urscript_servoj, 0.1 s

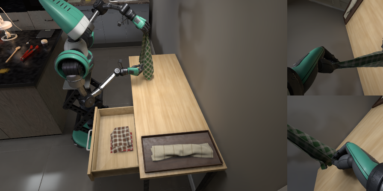R joints 2 2 -43 108 -62 -38 147, 487 87 1008, 68 73 -7, 74 -68 0, 0, tips 14 41 125, 20 51 126, 2 47 125, -13 47 121, -28 49 109. L joints 137 47 -106 108 90 -54 -11, 528 104 1288, 59 25 -77, -42 91 -3, 0, tips 15 -42 124, 24 -49 125, 5 -49 126, -12 -46 122, -28 -49 109. Torso joints 317. Base. Camera 354 -1139 1863, 9 71 -70, 99 -12 0
servoj([0.0400, 0.0293, -0.7566, 1.8794, -1.0862, -0.6635, 2.5570]) # right
rq_move(255) # right
set_thumb([0.014, 0.041, 0.125]) # right
set_index([0.020, 0.051, 0.126]) # right
set_middle([0.002, 0.047, 0.125]) # right
set_ring([-0.013, 0.047, 0.121]) # right
set_little([-0.028, 0.049, 0.109]) # right
servoj([2.3983, 0.8264, -1.8561, 1.8823, 1.5758, -0.9408, -0.1897]) # left
rq_move(255) # left
set_thumb([0.015, -0.042, 0.124]) # left
set_index([0.024, -0.049, 0.125]) # left
set_middle([0.005, -0.049, 0.126]) # left
set_ring([-0.012, -0.046, 0.122]) # left
set_little([-0.028, -0.049, 0.109]) # left
set_torso([0.317])
set_base([0.000, 0.000, 0.0000])

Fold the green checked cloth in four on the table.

servoj([0.0785, 0.1509, -0.7446, 1.9928, -0.8381, -0.7325, 2.3836]) # right
set_thumb([0.018, 0.068, 0.112]) # right
set_index([0.019, 0.033, 0.118]) # right
set_middle([0.005, 0.040, 0.121]) # right
set_ring([-0.013, 0.048, 0.121]) # right
servoj([2.4004, 0.7992, -1.8593, 1.8440, 1.5965, -0.9729, -0.1088]) # left
set_thumb([0.018, -0.068, 0.112]) # left
set_index([0.020, -0.036, 0.120]) # left
set_middle([0.005, -0.040, 0.121]) # left
set_base([0.000, 0.000, -0.0004])
